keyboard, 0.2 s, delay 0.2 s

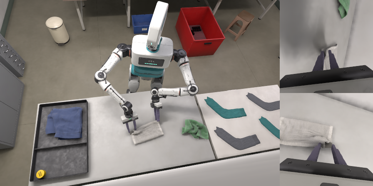R 27 1395 356, 17 87 -47, -93 -1 -36, 46. L 246 1390 451, 16 67 -72, 35 -72 -60, 19. Base. Camera 1429, 6 89 45, 100 -7 0

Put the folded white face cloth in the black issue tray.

R> r8 L> d1 r6 w12 i1
